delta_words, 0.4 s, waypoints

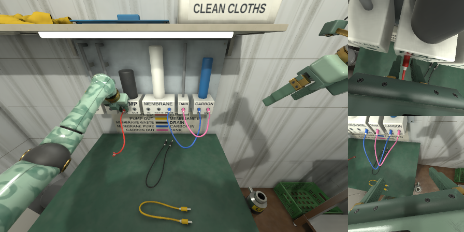R 306 134 297, -20 83 52, 94 1 34, 110. L -279 322 560, 0 85 53, 100 0 -1, 24. Base. Head 0 33. Camera 620, 0 55 84, 100 0 0

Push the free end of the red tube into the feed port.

R right 0 L up 12 near 6 open 4 B500500500
